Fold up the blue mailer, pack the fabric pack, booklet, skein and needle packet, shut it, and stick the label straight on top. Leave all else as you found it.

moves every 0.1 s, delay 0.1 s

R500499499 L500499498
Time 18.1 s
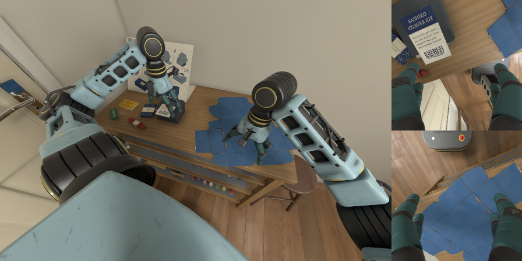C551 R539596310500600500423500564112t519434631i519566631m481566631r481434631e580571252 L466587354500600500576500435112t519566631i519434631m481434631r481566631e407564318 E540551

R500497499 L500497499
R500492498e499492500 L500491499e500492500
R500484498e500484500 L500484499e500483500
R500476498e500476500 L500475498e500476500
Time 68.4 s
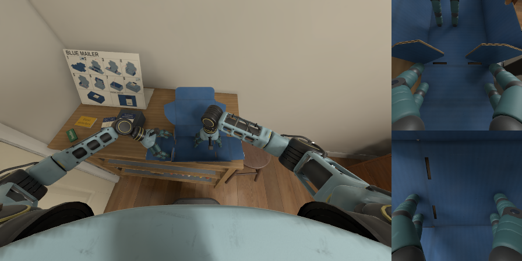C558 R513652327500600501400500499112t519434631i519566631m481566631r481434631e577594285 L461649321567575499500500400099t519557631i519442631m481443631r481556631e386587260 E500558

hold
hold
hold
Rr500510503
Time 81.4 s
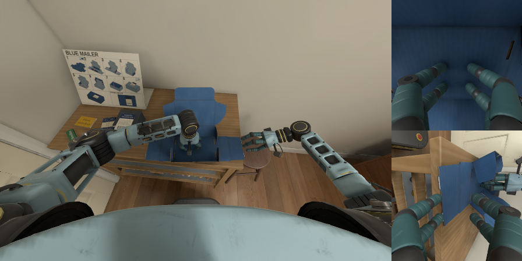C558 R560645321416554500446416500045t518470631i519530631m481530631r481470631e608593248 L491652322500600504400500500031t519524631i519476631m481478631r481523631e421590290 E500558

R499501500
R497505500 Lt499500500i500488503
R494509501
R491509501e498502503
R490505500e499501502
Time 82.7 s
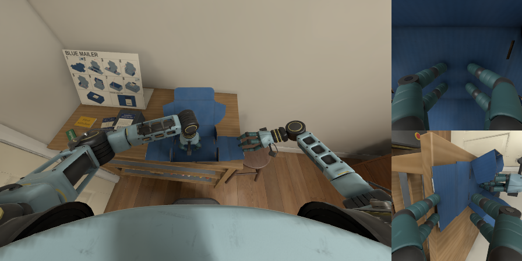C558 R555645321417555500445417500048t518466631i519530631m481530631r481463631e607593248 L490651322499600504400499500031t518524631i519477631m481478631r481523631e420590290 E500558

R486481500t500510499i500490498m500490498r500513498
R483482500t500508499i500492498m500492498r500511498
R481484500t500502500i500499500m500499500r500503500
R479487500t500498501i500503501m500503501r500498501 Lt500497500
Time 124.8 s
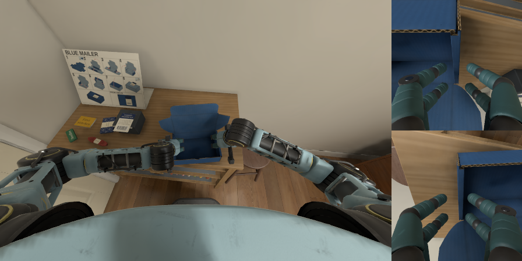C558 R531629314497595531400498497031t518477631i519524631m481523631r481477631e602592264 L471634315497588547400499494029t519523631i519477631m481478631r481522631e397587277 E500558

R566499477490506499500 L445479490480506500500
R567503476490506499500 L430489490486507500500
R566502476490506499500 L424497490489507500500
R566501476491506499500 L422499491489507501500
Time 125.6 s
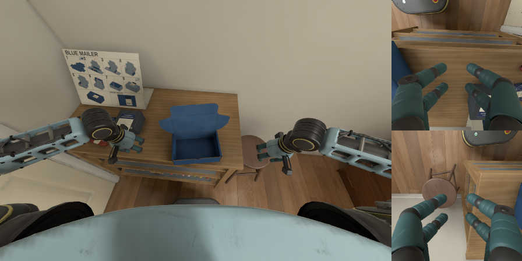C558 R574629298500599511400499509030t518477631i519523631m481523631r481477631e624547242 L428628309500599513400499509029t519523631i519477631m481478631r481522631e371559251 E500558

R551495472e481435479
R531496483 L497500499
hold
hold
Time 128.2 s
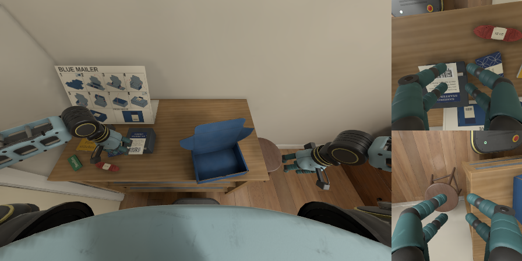C558 R593628288500600509401499511030t518477631i519523631m481523631r481477631e619520234 L419628307501600509401500512029t519523631i519477631m481477631r481522631e371554246 E500558

hold
hold
hold
hold
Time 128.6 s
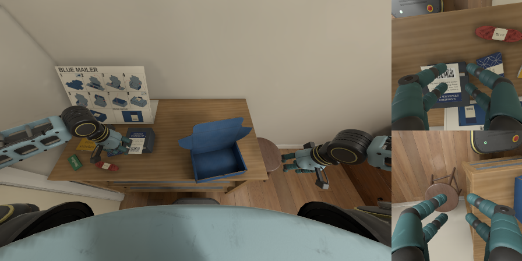C558 R593628288500600509401500511030t518477631i519523631m481523631r481477631e619521234 L418628308501600509401500511029t519523631i519477631m481477631r481522631e370554246 E500558

hold
hold
hold
hold
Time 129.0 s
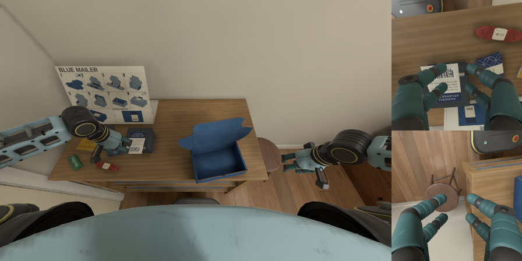C558 R592628288500600509401499511030t518477631i519523631m481523631r481477631e619521235 L418628308500600509401499511029t519523631i519477631m481477631r481522631e370554247 E500558

L496498501500492499500t500504500i500496500m500496500r500505500
L493496502499484499500t500507500i500494500m500494500r500507500
L490496504499478498500t500508500i500493500m500493500r500508500
L489497505499477498500
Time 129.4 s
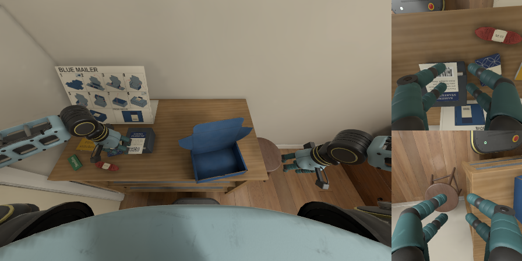C558 R592628288500600509401499511030t518477631i519523631m481523631r481477631e619521235 L417627308500600508400500503036t519526631i519474631m481474631r481526631e370553246 E500558

L488498506499478498500t500506500i500493500m500493500r500507500
L487498506499478499500t500505500i500494500m500494500r500506500
L487499506499478499500t500507500i500492500m500492500r500508500
L488500506499478499500
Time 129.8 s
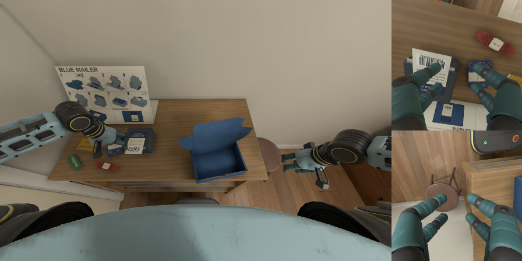C558 R592628288500600509401499511030t518477631i519523631m481523631r481477631e619521235 L413626311500600507404502472052t519534631i519466631m481466631r481534631e370553246 E500558

L488501506499478499500t500507500i500492500m500492500r500508500
L488501506499478499500r500505500
L488501506499477499500t500508500i500492500m500492500r500508500
L489501505499477499500t500505500i500495500m500495500r500505500
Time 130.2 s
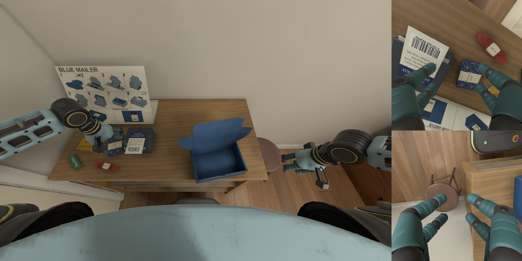C558 R592628288500600509401499511030t518477631i519523631m481523631r481477631e619521235 L408627313500600505415503447067t519542631i519458631m481458631r481541631e370553247 E500558

L489502505500477499500t500508500i500492500m500492500r500508500
L489502505500478499500t500505500
L489502505499478499500t500508500i500491500m500491500r500509500
L489501505499478499500t500505500i500494500m500494500r500506500
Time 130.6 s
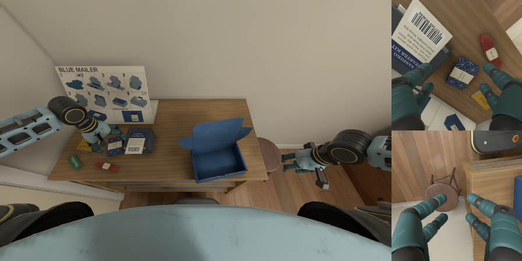C558 R592628288500600509401499511030t518477631i519523631m481523631r481477631e619521235 L405627315500600505431504428082t519549631i519452631m481451631r481548631e370554247 E500558

L489501505499478500500t500508500i500492500m500492500r500508500
L489501506499478500500t500505500
L488502506499478500500t500507500i500492500m500492500r500508500
L488502507500477499500t500505500r500506500
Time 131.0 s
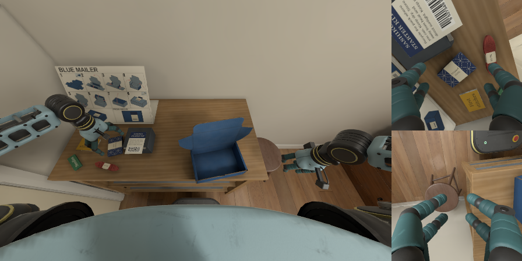C558 R592628288500600509401499511030t518477631i519523631m481523631r481477631e619521235 L400628318500600503456502410100t519558631i519442631m481442631r481557631e371555248 E500558

L487502506500477499500t500507500i500492500m500492500r500508500
L487502506500477500500
L487503506499478500500t500507497i500493497m500493497r500507497
L488505507499478500500r500505498
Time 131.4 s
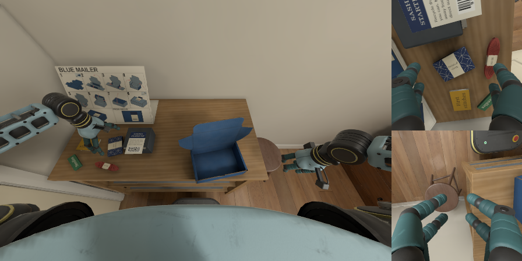C558 R592628288500600509401499511030t518477631i519523631m481523631r481477631e619521234 L396629320500600502480502402112t519566631i519434631m481434631r481565631e371556249 E500558

L488506506499478500500
L490508505499478500500i500498499m500498499
L492511504499479500500
L494512503500480500500
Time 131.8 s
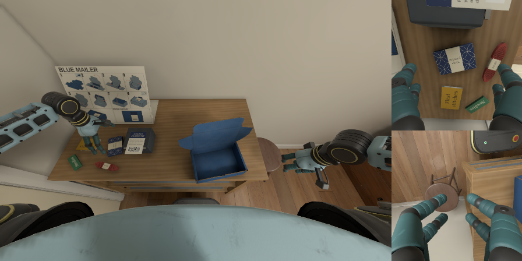C558 R592628288500600509401499511030t518477631i519523631m481523631r481477631e619521234 L392631322500600500507500400112t519570628i519430629m481430628r481570629e371558251 E500558

L497509501500486501500
hold
L500501499
hold
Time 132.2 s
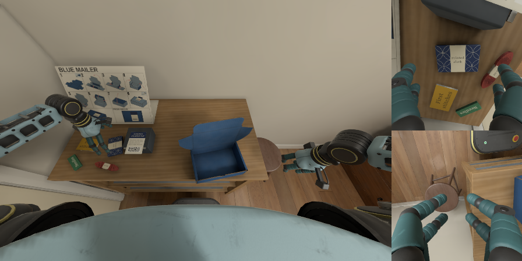C558 R592628288500600509401499511030t518477631i519523631m481523631r481477631e619521234 L391635323500600500526500403112t519570628i519429629m481429628r481570629e372560252 E500558

hold
L502516498
L504531497
L505539496500499500500
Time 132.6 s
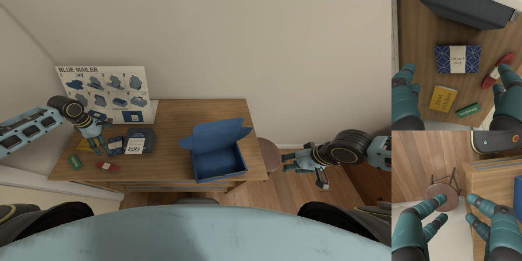C558 R592628288500600509401499511030t518477631i519523631m481523631r481477631e619521235 L391640323500600500526500403112t519570628i519429629m481429628r481570629e372562253 E500558

L504536497
L503531498
L501525499
L500516499
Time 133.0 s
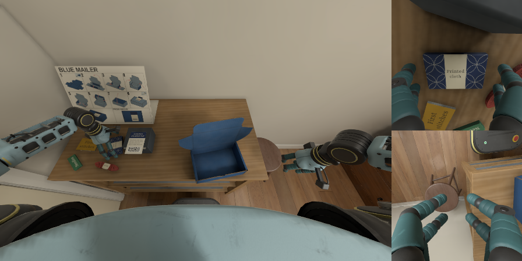C558 R592628288500600509401499511030t518477631i519523631m481523631r481477631e619521234 L392651322500600499527499404112t519570628i519429629m481429628r481570629e374566254 E500558

hold
hold
hold
hold
L500500499t500496503i500506503m500505503r500493503
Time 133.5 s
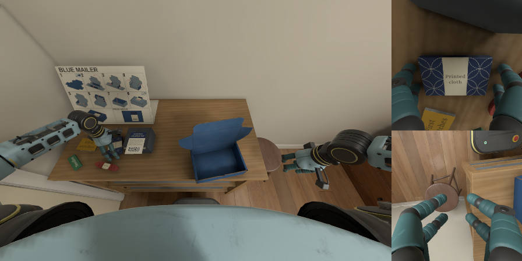C558 R592628288500600509401499511030t518477631i519523631m481523631r481477631e619521234 L392653322500600500527500404112t519570628i519429629m481429628r481570629e374568255 E500558

Lt500490503i500512503m500511503r500487502
Lt500489502i500512502m500511502r500487502
Lt500489501i500511501m500511501r500487501
Lt500487500i500513500m500513500r500487500
